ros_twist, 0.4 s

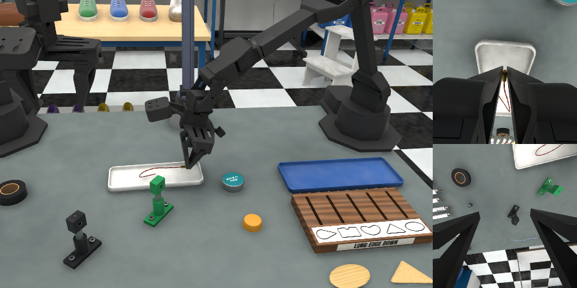R 353 -218 234, 1 0 -100, 6 100 0, 66. L 244 -9 35, 3 -22 -97, 99 11 1, 5. Camera 900 -33 514, -83 11 -54, 10 99 5

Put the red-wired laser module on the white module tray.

right_twist: {linear: {x: 0.000, y: 0.000, z: 0.000}, angular: {x: 0.00, y: 0.00, z: 0.00}}
right_gripper: {position: 0.066}
left_twist: {linear: {x: 0.000, y: 0.001, z: -0.004}, angular: {x: -0.01, y: 0.00, z: 0.00}}
left_gripper: {position: 0.000}
